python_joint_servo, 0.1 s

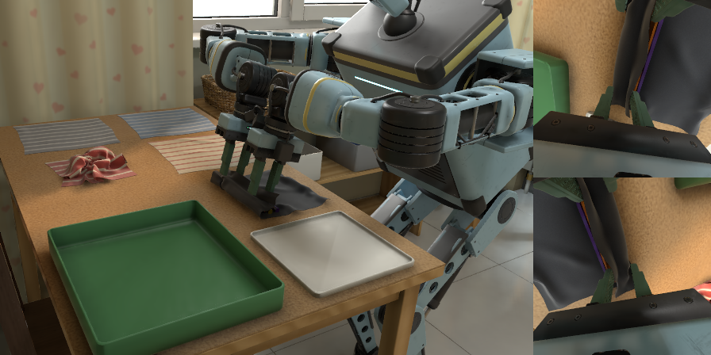R joints 127 35 -95 120 74 -84 -3, 492 -114 43, 28 1 -96, 96 -2 28, 31. L joints 125 15 -92 108 73 -89 3, 487 3 44, 28 1 -96, -96 1 -28, 31. Torso joints 281. Base. Camera 1028 847 506, -50 -77 -40, -85 53 5
right.servo_j([2.215, 0.613, -1.653, 2.088, 1.283, -1.464, -0.056])
right.gripper.move(0.031)
left.servo_j([2.180, 0.263, -1.609, 1.886, 1.272, -1.559, 0.048])
left.gripper.move(0.031)
torso.move(0.281)
base.move(0.000, 0.000, 0.000)

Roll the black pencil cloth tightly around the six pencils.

right.servo_j([2.210, 0.605, -1.633, 2.031, 1.374, -1.474, -0.113])
right.gripper.move(0.036)
left.servo_j([2.169, 0.257, -1.585, 1.830, 1.350, -1.570, -0.008])
left.gripper.move(0.037)
